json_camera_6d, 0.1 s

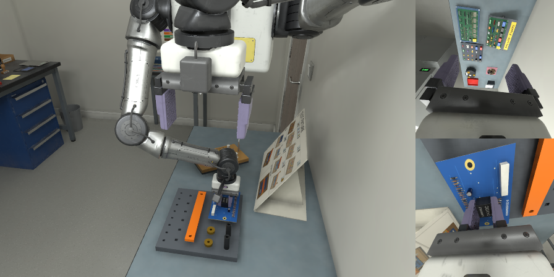R 64 229 1050, -1 87 50, -98 -10 15, 25. L -4 -25 391, 0 87 50, 97 12 -21, 94. Base. Camera 779, 0 -87 -50
{"right": {"position": [0.064, 0.229, 1.050], "rotation": [-0.180, 0.489, -0.854, -0.984, -0.096, 0.153], "gripper": 0.025}, "left": {"position": [-0.004, -0.025, 0.391], "rotation": [0.243, -0.481, 0.842, 0.970, 0.122, -0.210], "gripper": 0.094}, "base": [0.000, 0.000, 0.000]}

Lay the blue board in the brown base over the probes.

{"right": {"position": [0.064, 0.199, 1.044], "rotation": [-0.240, 0.482, -0.843, -0.971, -0.126, 0.204], "gripper": 0.015}, "left": {"position": [-0.004, -0.025, 0.391], "rotation": [0.243, -0.482, 0.842, 0.970, 0.122, -0.210], "gripper": 0.094}, "base": [0.000, 0.000, 0.000]}
